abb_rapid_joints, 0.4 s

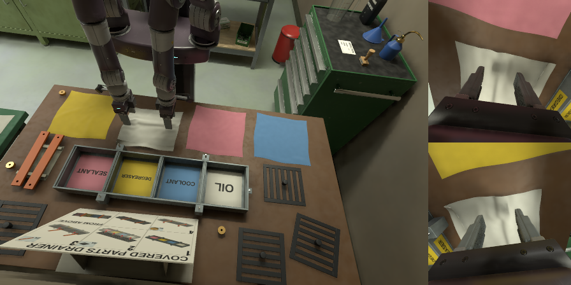R joints -18 31 34 107 0 7 -71, 358 -93 52, 1 0 -100, -100 0 -1, 58. L joints -20 30 35 107 -1 7 -69, 354 83 54, 1 0 -100, 100 1 1, 58. Torso joints 805. Base. Camera 916 264 812, -53 2 -85, -9 99 8
T_ROB_R: MoveAbsJ [-18.0,30.7,34.4,107.2,-0.5,7.2,-71.4], vmax, fine, tool0;
T_ROB_R: g_MoveTo 58.2;
T_ROB_L: MoveAbsJ [-19.9,29.9,35.0,107.5,-0.5,7.0,-69.1], vmax, fine, tool0;
T_ROB_L: g_MoveTo 58.3;
Set_torso [804.7];
Set_base [0.0,0.0,0.0];

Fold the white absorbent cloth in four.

T_ROB_R: MoveAbsJ [-18.2,30.7,34.9,107.7,0.0,6.4,-71.7], vmax, fine, tool0;
T_ROB_L: MoveAbsJ [-20.1,30.0,35.5,107.9,0.0,6.1,-69.5], vmax, fine, tool0;
